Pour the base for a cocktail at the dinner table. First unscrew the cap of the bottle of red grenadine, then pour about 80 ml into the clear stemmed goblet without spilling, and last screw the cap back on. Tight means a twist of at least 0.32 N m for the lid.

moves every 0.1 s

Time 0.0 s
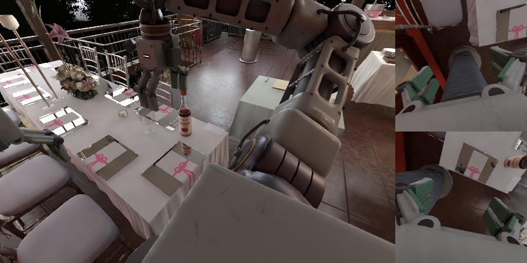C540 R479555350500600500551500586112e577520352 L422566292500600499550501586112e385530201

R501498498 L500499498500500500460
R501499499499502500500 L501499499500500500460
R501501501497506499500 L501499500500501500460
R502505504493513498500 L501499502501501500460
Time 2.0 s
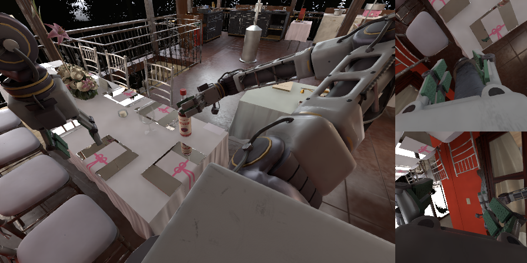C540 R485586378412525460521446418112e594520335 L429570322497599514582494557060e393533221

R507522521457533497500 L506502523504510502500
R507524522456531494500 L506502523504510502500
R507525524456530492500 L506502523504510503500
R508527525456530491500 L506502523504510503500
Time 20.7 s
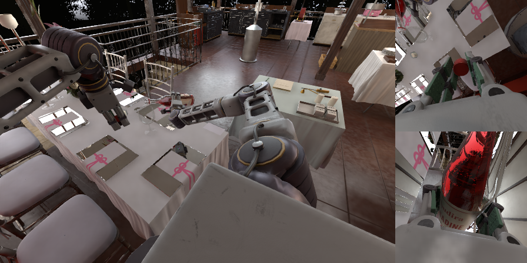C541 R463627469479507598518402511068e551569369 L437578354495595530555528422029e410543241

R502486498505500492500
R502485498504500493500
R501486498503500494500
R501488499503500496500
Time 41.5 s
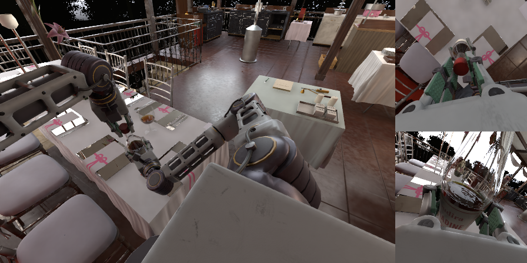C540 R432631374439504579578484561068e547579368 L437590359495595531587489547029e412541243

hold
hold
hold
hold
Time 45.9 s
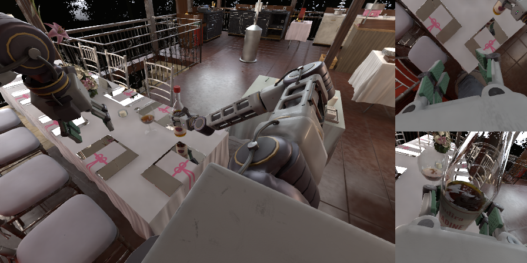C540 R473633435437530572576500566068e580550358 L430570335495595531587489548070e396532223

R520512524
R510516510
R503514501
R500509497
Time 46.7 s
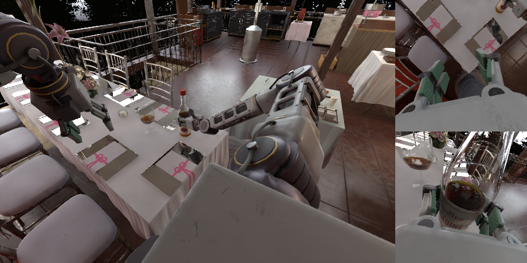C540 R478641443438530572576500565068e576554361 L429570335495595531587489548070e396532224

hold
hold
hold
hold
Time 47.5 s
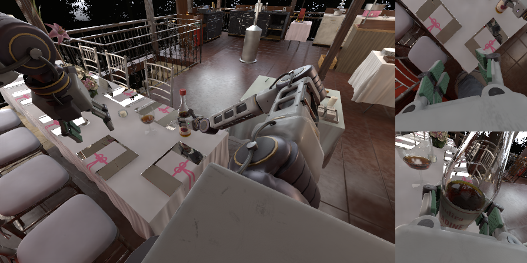C540 R478641443438531572576500565068e576554361 L429570335495595531587489548070e396532224

L501498499
hold
hold
R501496498
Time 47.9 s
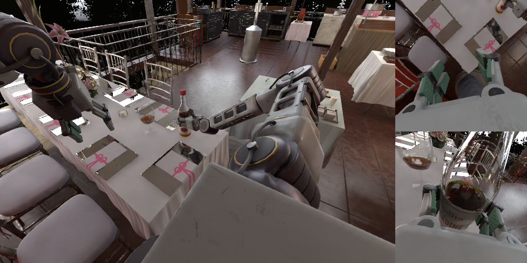C540 R478641443438531572576500565068e576554361 L429570335495595531587489548070e396532224

hold
hold
hold
hold
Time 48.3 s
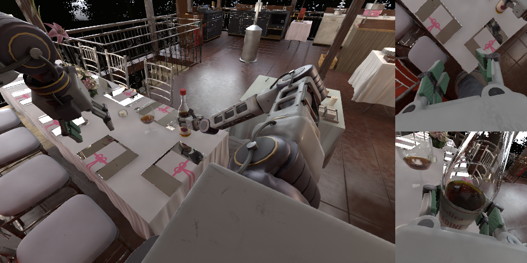C540 R478641442438530572576500565068e577553360 L429570335495595531587489548070e396532224

hold
R501495498
hold
hold
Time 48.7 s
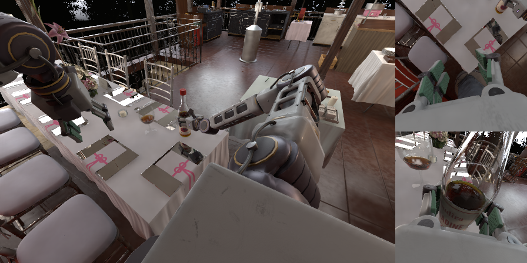C540 R478641442438530572576500565068e577553360 L429570335495595531587489548070e396532223

hold
hold
hold
hold
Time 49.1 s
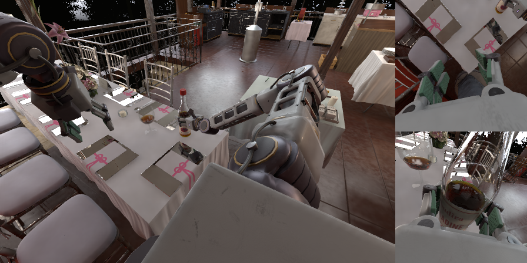C540 R478641442438530572576500565068e577553360 L429570335495595531587489548070e396532223

hold
R500497498500500500522
hold
hold
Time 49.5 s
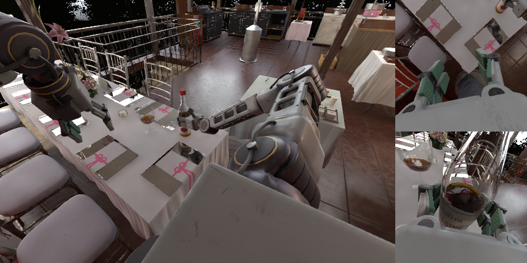C540 R477640442438530572576500565084e577553360 L429570335495595531587489548070e396532224

hold
R501501499500500500522
R503501496
R506502492
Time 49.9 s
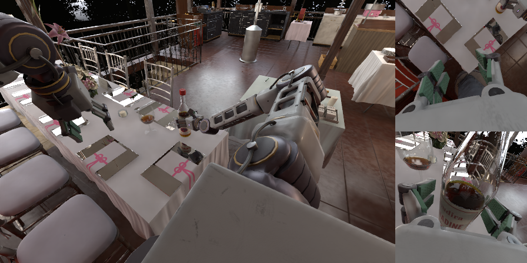C540 R478641442438530572576500565112e577553360 L429570335495595531587489548070e396532224

R511498485
R516493479
R522487473
R525484469
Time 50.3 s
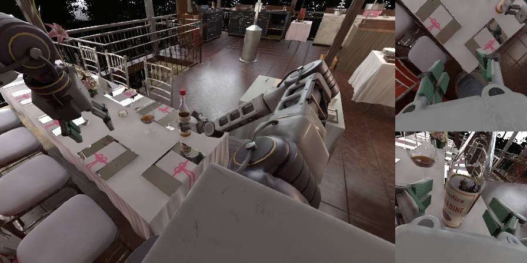C540 R484639434438530572576500565112e582548357 L429570335495595531587489548070e396532224

R525482470500500500500
R522482473
R517483478
R513485483e512489486
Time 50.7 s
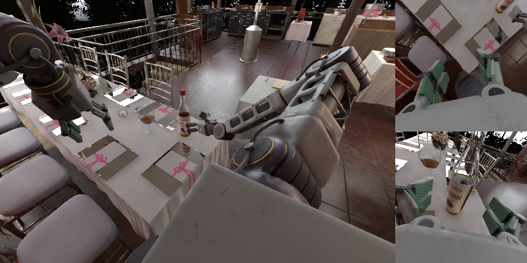C540 R494633424438530572576500565112e589539349 L429570335495595531587489548070e396532224

R508489489
R505492493500500500500
R503495495
hold
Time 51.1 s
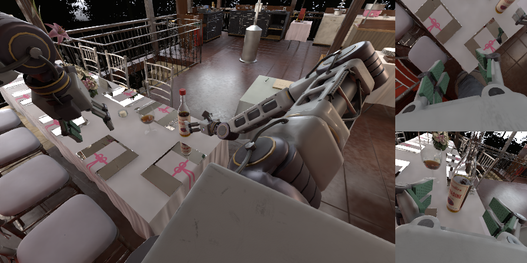C540 R496630421438531572576500565112e591536346 L429570335495595531587489548070e396532224

hold
hold
hold
hold
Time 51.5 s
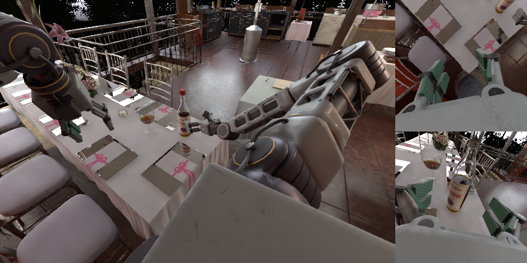C540 R496629421438531572576500565112e592536346 L429570335495595531587489548070e396532224

hold
hold
hold
hold
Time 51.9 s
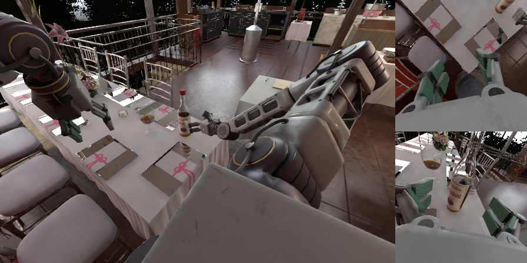C540 R496629421438531572576500565112e592536346 L429570335495595531587489548070e396532224

hold
hold
hold
hold
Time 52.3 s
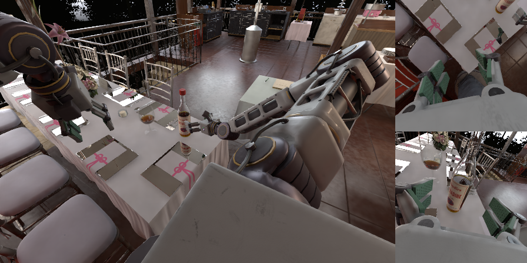C540 R496629421438531572576500565112e592536346 L429570335495595531587489548070e396532224

hold
hold
hold
hold
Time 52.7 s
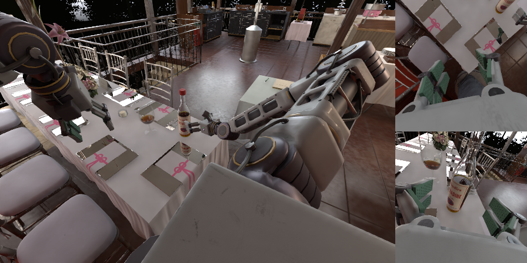C540 R496629421438531572576500565112e592536346 L429570335495595531587489548070e396532224

hold
hold
hold
hold
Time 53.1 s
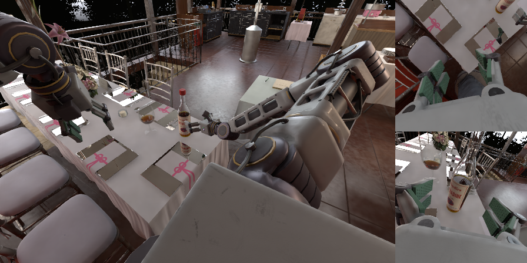C540 R496629421438531572576500565112e592536346 L429570335495595531587489548070e396532224

done
